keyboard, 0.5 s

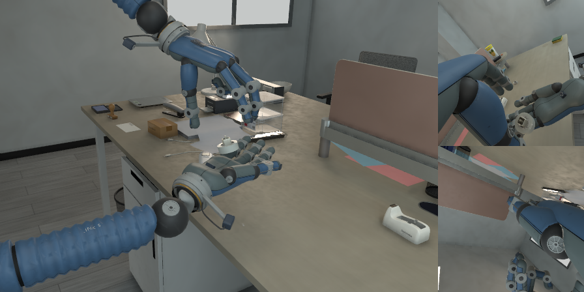R 98 288 888, 44 -81 38, 33 54 78, 45, tips 92 165 119, 46 229 155, 8 245 162, -30 231 155. L 10 295 946, 26 96 -11, -85 28 44, 137, tips 27 7 198, 41 -156 200, 11 -158 199, -18 -64 106. Camera 625, 1 37 93, 100 -2 0

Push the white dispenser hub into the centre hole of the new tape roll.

R> x1 L> d2 f7 x46 thumb 0 -20 -1 index 0 21 0 middle 0 20 0
